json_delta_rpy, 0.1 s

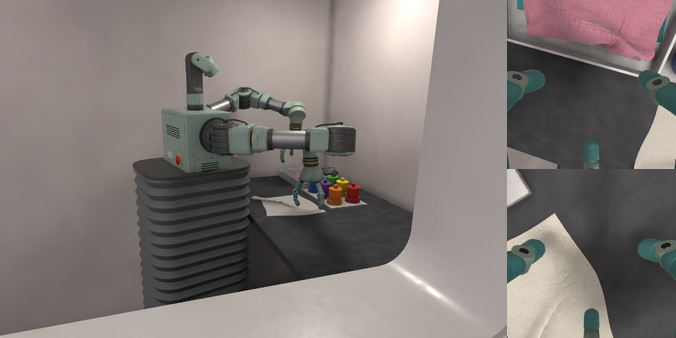R 411 -246 933, 5 -8 -100, -94 -34 -2, 99, tips 0 -58 146, 50 29 146, -50 29 146. L 578 107 1029, 8 18 -98, 50 -86 -12, 100, tips 0 58 147, 50 -29 146, -50 -29 147. Base. Camera -479 -1257 1396, 50 83 -24, 86 -52 1

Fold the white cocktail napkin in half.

{"right": {"position": {"x": -3.2, "y": 0.4, "z": 0.5}, "rotation": {"roll": 0.0, "pitch": 0.2, "yaw": -0.1}}, "left": {"position": {"x": -9.9, "y": -5.5, "z": -5.6}, "rotation": {"roll": -0.4, "pitch": 0.0, "yaw": 1.1}}}
